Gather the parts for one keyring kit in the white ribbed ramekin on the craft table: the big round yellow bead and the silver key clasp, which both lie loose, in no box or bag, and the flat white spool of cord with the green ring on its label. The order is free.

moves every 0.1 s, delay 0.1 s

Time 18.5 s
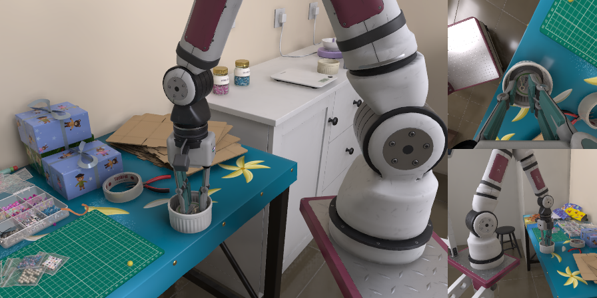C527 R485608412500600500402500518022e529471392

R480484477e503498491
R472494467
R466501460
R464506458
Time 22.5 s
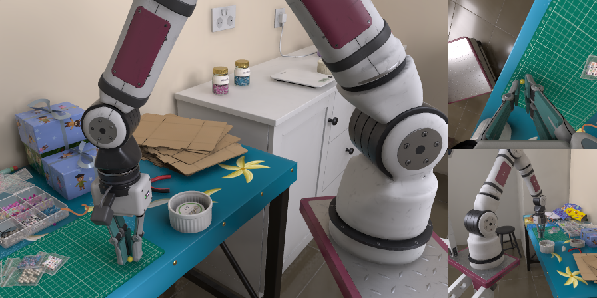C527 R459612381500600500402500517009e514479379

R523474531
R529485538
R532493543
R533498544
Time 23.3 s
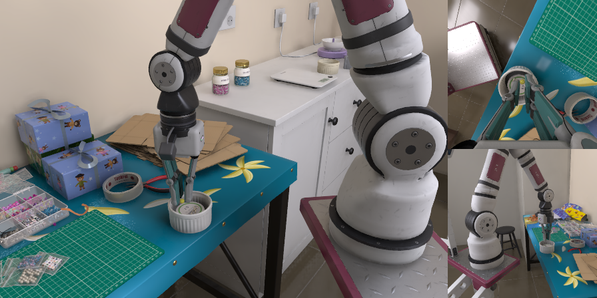C527 R482604411500600500402500517009e530470392

R502499502
hold
hold
R501506499
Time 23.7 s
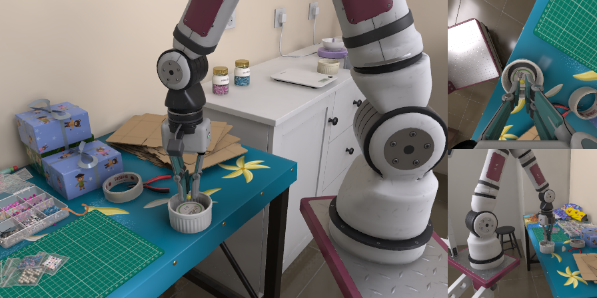C527 R483604412500600500402500517009e530471393

R501513499
R501515499
R501512500
R501506500
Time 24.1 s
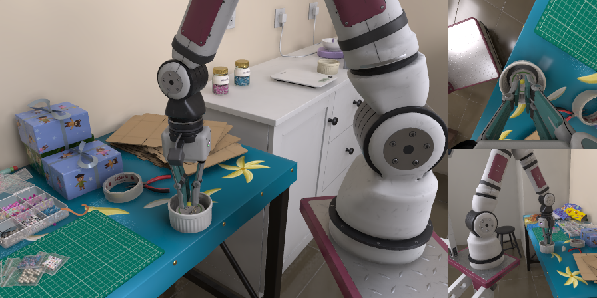C527 R483610412501600500402501517009e524473394

R501501500
hold
hold
R500497500500500501515
R500494500
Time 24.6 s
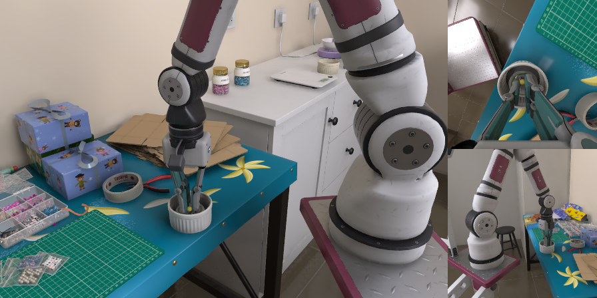C527 R483611412500600500402500517009e524473394

R501483500500500500500
R501469500
R501455500
R501448500
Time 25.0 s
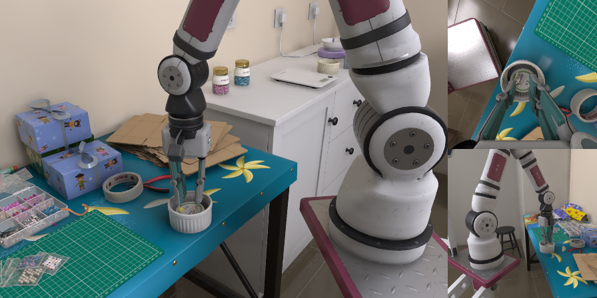C527 R483602412500600500402500517024e534469391

R501452500
R500463500
R501480500
R501493501
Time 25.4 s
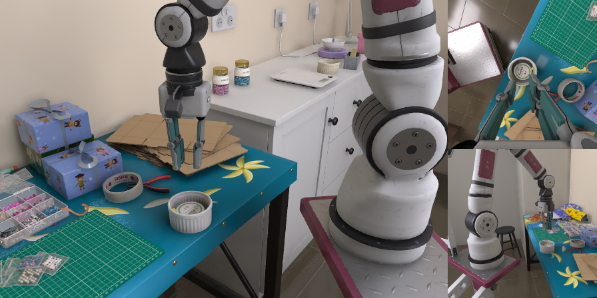C527 R482583412499600501402499517024e546465389

hold
hold
R501498500
hold
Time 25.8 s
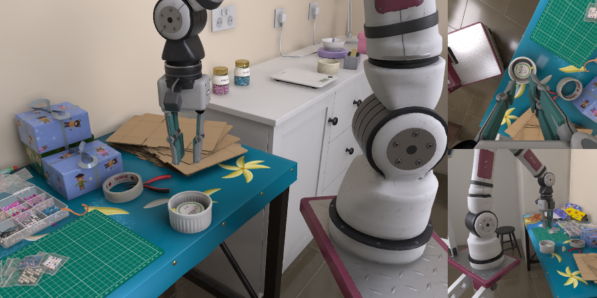C527 R483583412500600500402500517024e546465390

hold
hold
hold
hold
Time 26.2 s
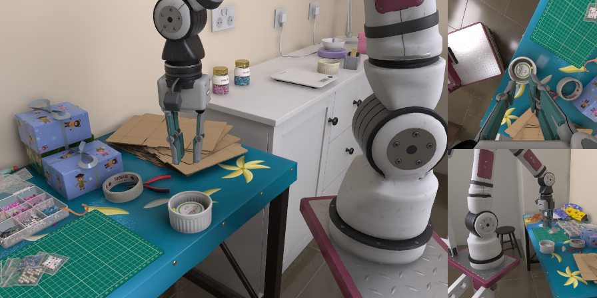C527 R483583412500600500402500517024e546465390

hold
hold
hold
hold
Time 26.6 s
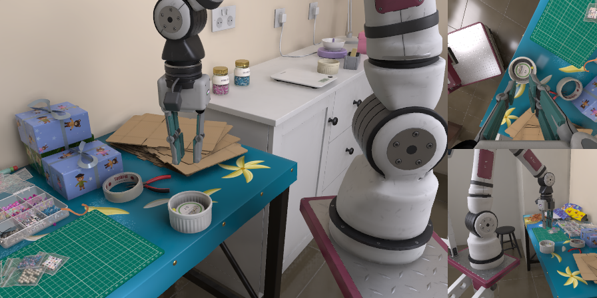C527 R483583412500600500402500517024e546465390

done
